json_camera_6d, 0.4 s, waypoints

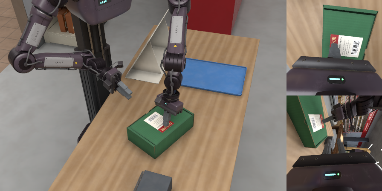R -63 -5 1475, 70 62 -35, 14 -61 -78, 20. L 97 117 1477, -11 86 50, -72 -42 56, 0. Base. Camera 1168, -5 -75 -66
{"right": {"position": [-0.063, -0.005, 1.475], "rotation": [0.698, -0.501, 0.512, 0.138, -0.607, -0.783], "gripper": 0.020}, "left": {"position": [0.097, 0.117, 1.477], "rotation": [-0.689, 0.294, -0.663, -0.717, -0.417, 0.559], "gripper": 0.000}, "base": [0.000, 0.000, 0.000]}

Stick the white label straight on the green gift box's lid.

{"right": {"position": [-0.097, -0.024, 1.443], "rotation": [0.699, -0.500, 0.511, 0.132, -0.612, -0.780], "gripper": 0.020}, "left": {"position": [0.085, 0.116, 1.493], "rotation": [-0.688, 0.293, -0.664, -0.717, -0.417, 0.559], "gripper": 0.000}, "base": [0.000, 0.000, 0.000]}
